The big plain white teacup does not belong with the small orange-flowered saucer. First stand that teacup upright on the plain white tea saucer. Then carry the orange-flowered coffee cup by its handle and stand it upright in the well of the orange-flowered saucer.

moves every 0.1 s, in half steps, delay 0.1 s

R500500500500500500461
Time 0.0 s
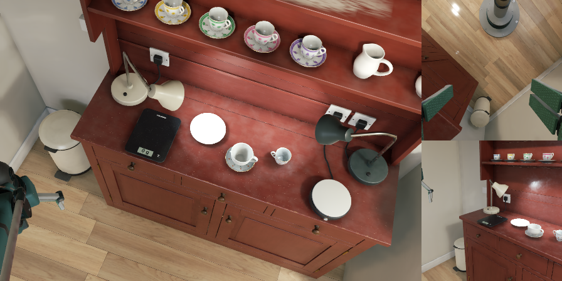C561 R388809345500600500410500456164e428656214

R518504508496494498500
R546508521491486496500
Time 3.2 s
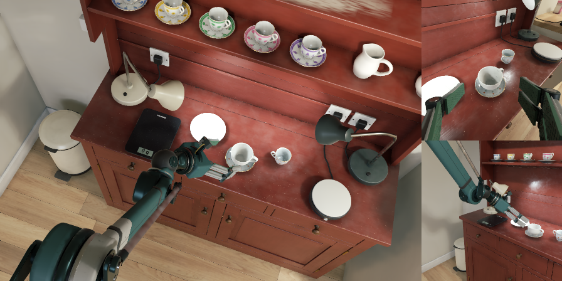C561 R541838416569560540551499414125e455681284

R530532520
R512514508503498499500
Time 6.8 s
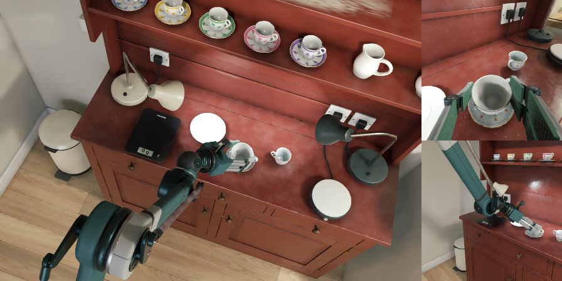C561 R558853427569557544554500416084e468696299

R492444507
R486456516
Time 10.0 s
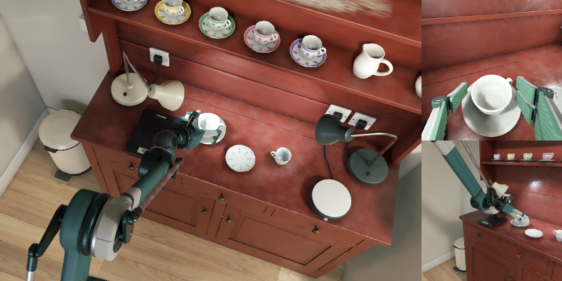C561 R526853460553558562576500435113e458701308

hold
R486482483
R472460465
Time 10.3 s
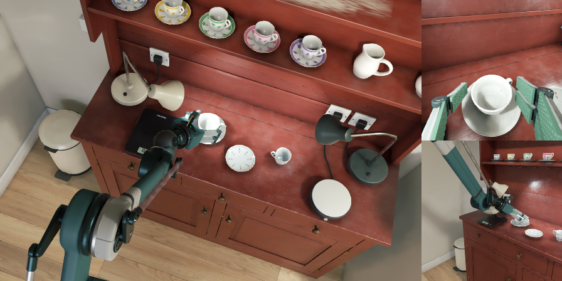C561 R526852460553558562576500435113e458701308

R466444449500502500500
R478446446500508500460
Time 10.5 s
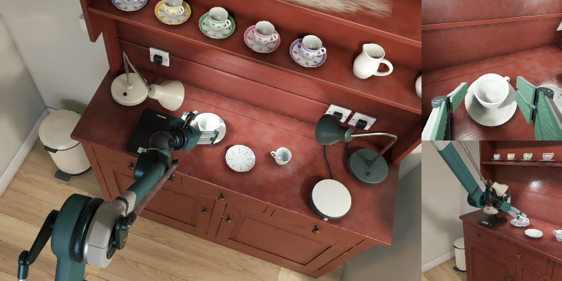C561 R522847455553558562576500435113e456696304

R513460453497520501460
R552480467497530503460
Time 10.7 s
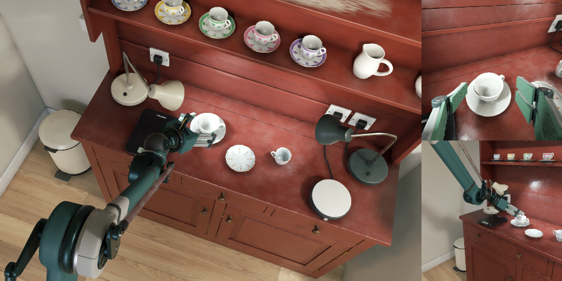C561 R520841449556558560573500432113e453691298

R574494477497534501500
R576494473497536501460
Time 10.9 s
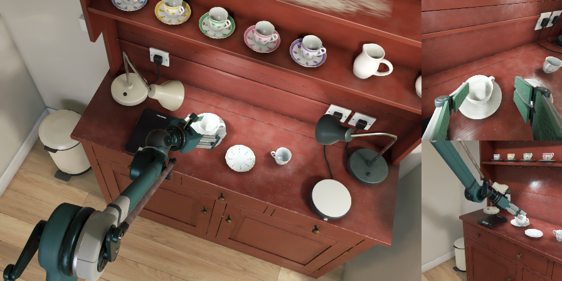C561 R527840446561560552564501424096e453689297

R575498475497536501460
R577496476497536501462
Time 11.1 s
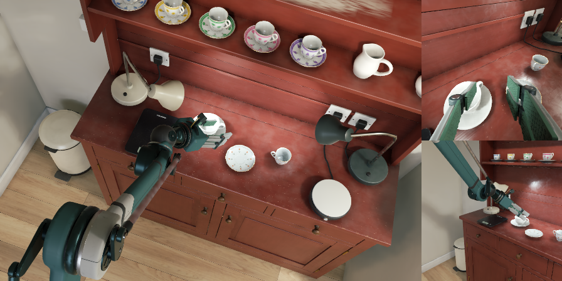C561 R535839443566561543554501416073e455690298

R576496477497536501500
R575498475497538501500
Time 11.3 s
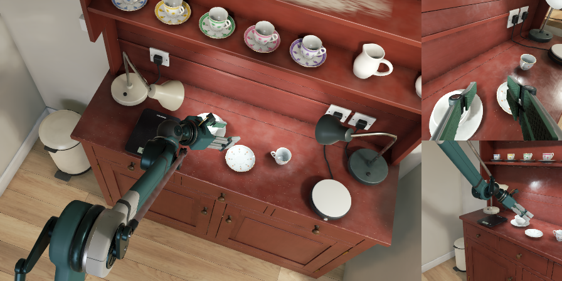C561 R544839440570562534543501410068e457692299

R575496475499538502500
R577498476499536502500
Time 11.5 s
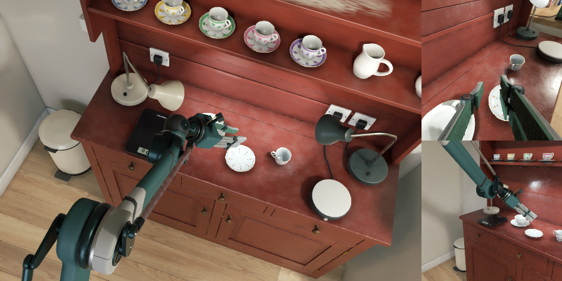C561 R552838437574564523530500405034e460694301

R575500475497536501500
R571506479497534501500
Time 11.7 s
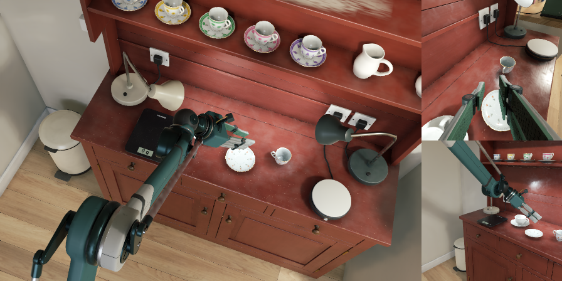C561 R560838434575565514517501401034e463697303

R569518483500534500500
R562528489500534500500
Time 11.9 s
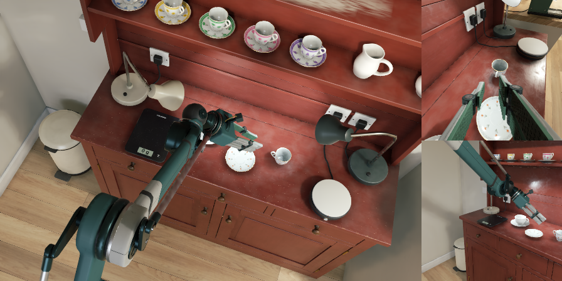C561 R568839432575566503504500400034e466701306

R549536498498530499500
R537536501499522497500
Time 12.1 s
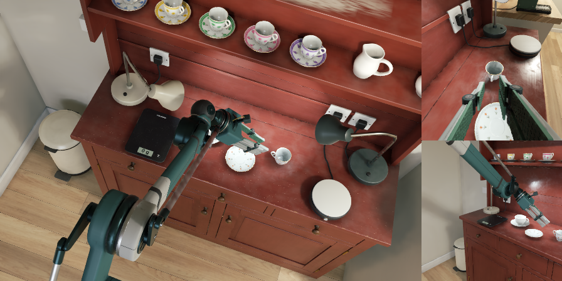C561 R574843431575566494492500400034e470707310

R519524502499512497500
hold
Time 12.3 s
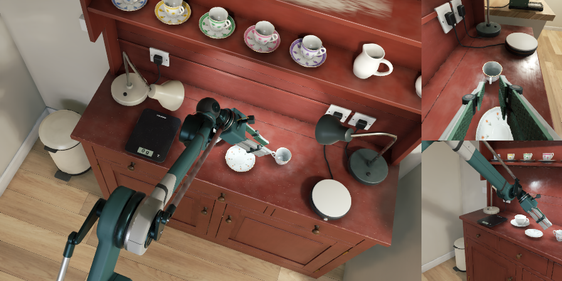C561 R578846431574566489485500401034e473713314

hold
hold
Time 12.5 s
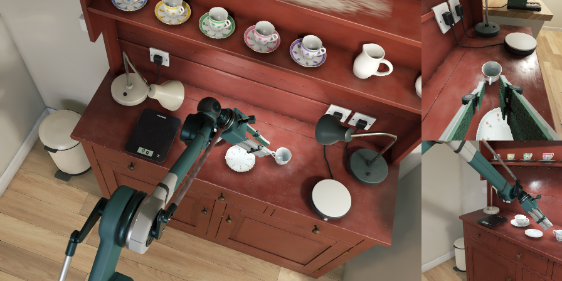C561 R578847431574566488484500401034e474715316

R520518500
R537534495500502500500
